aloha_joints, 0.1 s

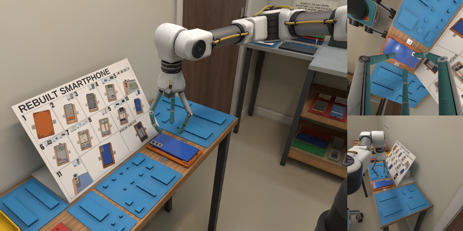R joints 73 36 -84 112 75 -92 79, 533 -86 102, 1 0 -100, 100 -6 1, 60, tips 0 -37 199, 31 19 200, -31 19 200. Torso joints 422. Base. Camera 149 524 612, 44 -72 -54, -85 -53 1
[1.279, 0.622, -1.460, 1.948, 1.307, -1.600, 1.373, 0.34, 0.000, -0.037, 0.199, 0.031, 0.019, 0.200, -0.031, 0.019, 0.200, 0.422, 0.000, 0.000, 0.000]

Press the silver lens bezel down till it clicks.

[1.293, 0.715, -1.452, 2.166, 1.347, -1.638, 1.496, 0.35, 0.000, -0.037, 0.200, 0.033, 0.019, 0.200, -0.032, 0.020, 0.200, 0.421, 0.000, 0.000, 0.000]
